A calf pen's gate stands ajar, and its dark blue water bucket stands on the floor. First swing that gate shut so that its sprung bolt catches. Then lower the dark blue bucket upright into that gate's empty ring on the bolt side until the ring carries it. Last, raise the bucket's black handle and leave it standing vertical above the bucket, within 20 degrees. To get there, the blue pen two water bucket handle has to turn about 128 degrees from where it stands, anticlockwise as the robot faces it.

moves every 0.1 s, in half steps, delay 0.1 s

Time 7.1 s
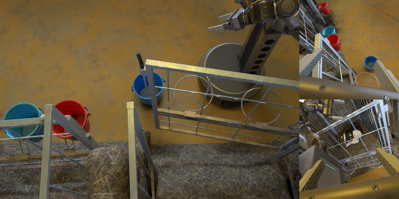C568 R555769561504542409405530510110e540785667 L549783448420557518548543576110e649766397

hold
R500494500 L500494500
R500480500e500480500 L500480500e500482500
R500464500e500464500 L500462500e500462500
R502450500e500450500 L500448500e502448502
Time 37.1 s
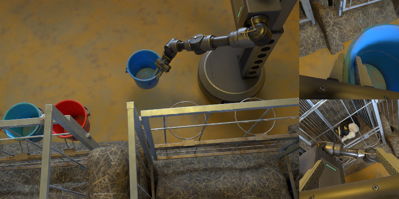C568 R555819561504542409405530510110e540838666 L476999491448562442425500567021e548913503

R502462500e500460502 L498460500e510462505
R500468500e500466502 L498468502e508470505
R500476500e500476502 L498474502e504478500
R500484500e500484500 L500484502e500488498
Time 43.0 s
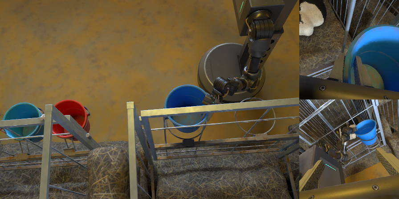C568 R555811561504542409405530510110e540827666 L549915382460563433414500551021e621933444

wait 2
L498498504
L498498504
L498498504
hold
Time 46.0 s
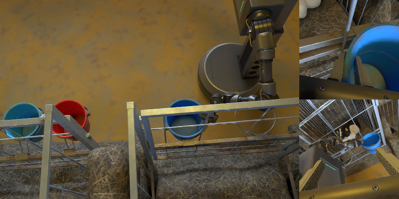C568 R556811562503541409405530510110e540827666 L549971382460563433414500550021e630894399

L498508500500498496521
hold
hold
hold
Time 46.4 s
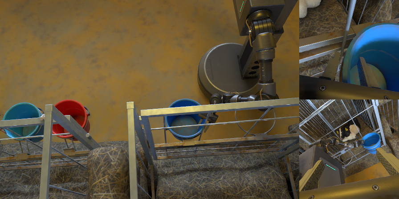C568 R556811561504542409405530510110e540827666 L548972382461564433414500551042e630894399

L502496502
L505478509
L506456521
L505440533498498502500
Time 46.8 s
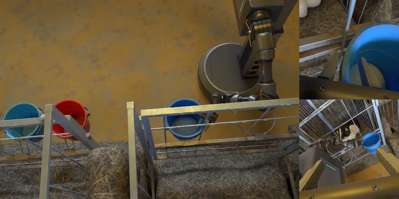C568 R555811561504542409405530510110e540827666 L549968384462564433414501550042e630892397

L500446536498498502460
L495466528498498500460
L492484519498498500460e464506502
L488494515498498500468e461512506
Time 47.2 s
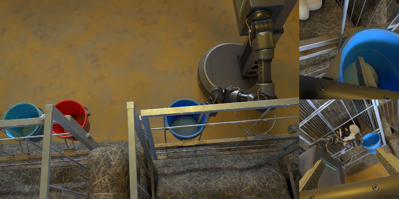C568 R555811561504542409405530510110e540827666 L549960390462563432413500549025e626889395

L488494517498498502500e455514508
L488492515e453512509
L490496521e439502506
L487498525e417490504
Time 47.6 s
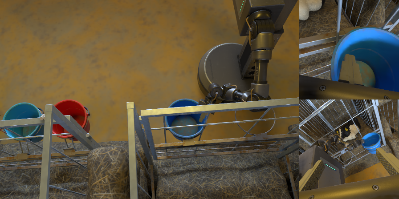C568 R555811561504542409405530510110e540827666 L547959393462562431413500549000e618891397

L488494517498498500500e403476502
L488496515e399466506
L486496515496498500500e397456506
L484496517e410458511
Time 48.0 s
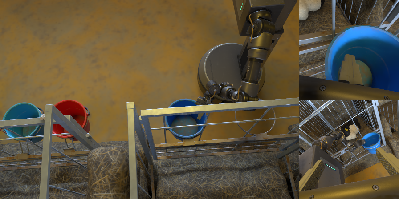C568 R555811561504542409405530510110e540827666 L544958397462561430412500548000e601887397

L484494517496498502500e427462509
L484496518
L484496522498498500500
L484498522498498500500
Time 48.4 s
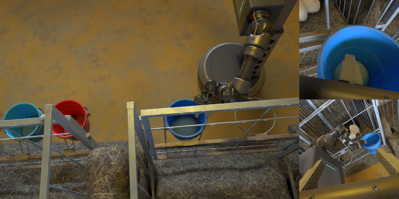C568 R555811561504542409405530510110e540827666 L540957400462559429412500547000e586880399

L479498524498498500500e468494515
L466496541496496502500e460500522
L445494565492494503500e444510537
L429492581489494505500e439522548
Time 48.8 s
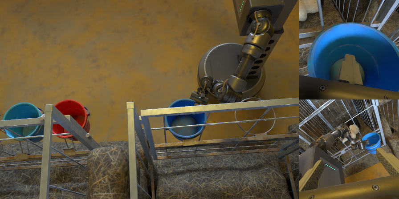C568 R555811561504542409405530510110e540827666 L535957407463557426411501545000e579879402

L423492589489494505500e448538555
L423492589491492505500e452546561
L425494587491492505500
L427498583491494505500
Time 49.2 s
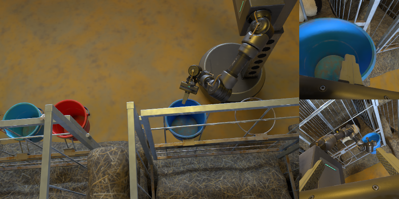C568 R555811561504542409405530510110e540827666 L520955424465550421409501541000e567885412

L431502582490494503500
L443522567492494503500
L457544550492494503500
L477572524493496505500
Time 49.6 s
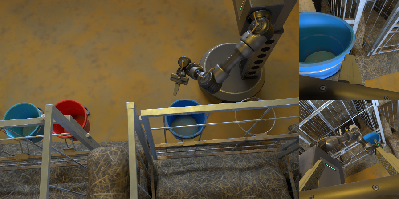C568 R555811561504542409405530510110e540827666 L507958438468544416407501536000e557894429

L491596507493496505500
L500612496494498503500
L503616494494498503500
L503614492494498503500e552588598
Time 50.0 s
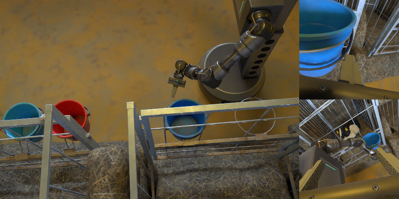C568 R555811561504542409405530510110e540827666 L505976440470539413406501533000e561908443

L503610490494498503500e551578616
L510596485496498504500
L514578477498498502500
L517548470
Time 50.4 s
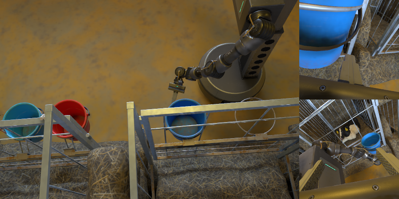C568 R555811561504542409405530510110e540827666 L506997437472534410405500530000e570923464

L518524462
L516508461
L514502465
L510500479
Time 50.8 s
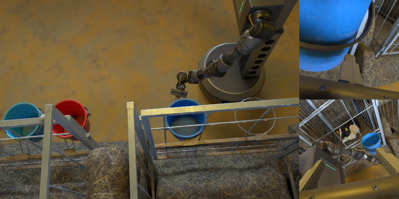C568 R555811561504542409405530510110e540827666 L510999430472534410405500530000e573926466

hold
hold
hold
hold
hold
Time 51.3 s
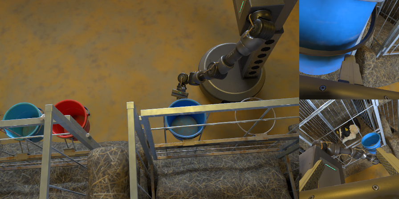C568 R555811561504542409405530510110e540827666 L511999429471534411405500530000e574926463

hold
L500500498
hold
L502500496
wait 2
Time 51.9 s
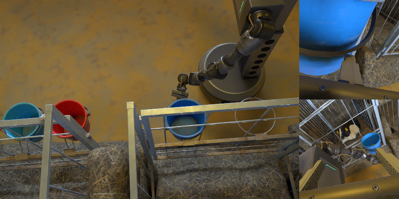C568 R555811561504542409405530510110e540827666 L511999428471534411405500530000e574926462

hold
L498486504
L495472508
L492456515502500500500
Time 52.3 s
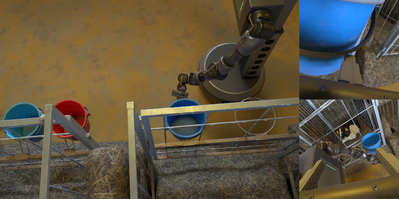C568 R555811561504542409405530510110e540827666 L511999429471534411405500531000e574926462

L490446521504500498500
L488434523506500499500
L488426523506500499500
L490418519506498497500
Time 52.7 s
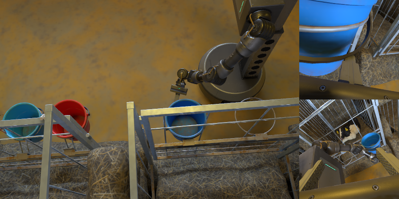C568 R555811561504542409405530510110e540827666 L509989433471538412405500531000e570920451

L493410511508498497500
L496406500508498497500
L501406490508500497500
L506408481508500497500
